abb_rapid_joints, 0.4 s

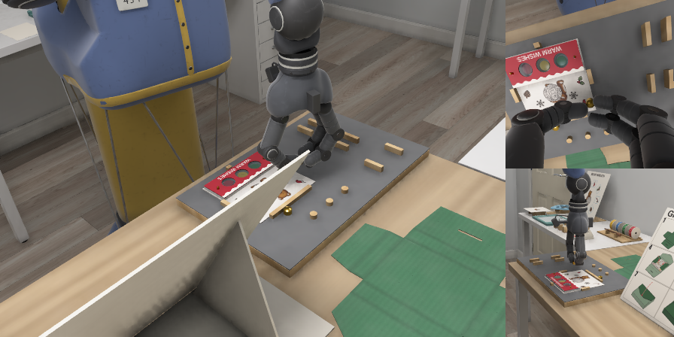R joints 117 17 -112 110 -68 19 93, 680 37 53, 1 1 -100, 3 100 1, 3, tips 0 -14 159, 15 14 161, -15 9 159. Torso joints 500. Base. Camera 1294 -374 579, -72 37 -59, 50 86 -7
MoveAbsJ [116.9,16.8,-111.6,109.7,-68.4,18.9,93.5], vmax, fine, tool0;
g_MoveTo 3.2;
Set_thumb [0.0,-14.4,158.8];
Set_index [15.2,14.0,160.6];
Set_middle [-15.2,8.5,158.7];
Set_torso [500.4];
Set_base [0.0,0.0,0.0];

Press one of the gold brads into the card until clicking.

MoveAbsJ [116.9,20.5,-110.0,119.7,-68.4,16.8,104.1], vmax, fine, tool0;
g_MoveTo 0.0;
Set_thumb [0.0,-11.2,156.9];
Set_index [15.2,8.9,158.5];
Set_middle [-15.2,8.2,158.6];
Set_torso [501.4];
Set_base [0.0,0.1,0.0];
